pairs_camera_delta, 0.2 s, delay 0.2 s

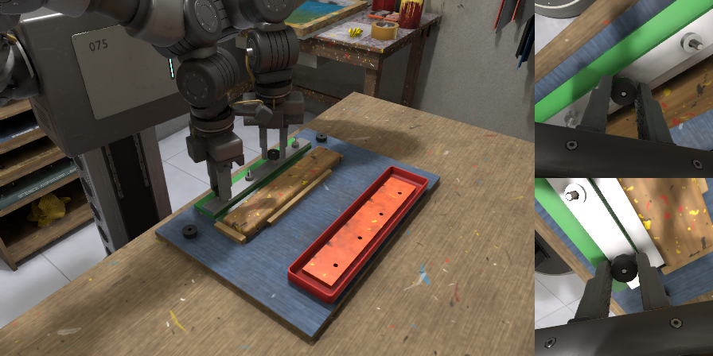R -83 18 732, 2 81 59, 52 49 -70, 26. L 12 -52 825, 2 81 59, 100 -3 2, 25. Camera 507, -2 -81 -59

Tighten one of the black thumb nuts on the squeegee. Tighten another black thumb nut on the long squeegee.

R: position x=+0 y=+1 z=+0 rotation rx=+0.0 ry=-1.2 rz=-0.9 grip=-26 | L: position x=+0 y=+0 z=+0 rotation rx=-0.1 ry=-1.2 rz=-0.9 grip=-25
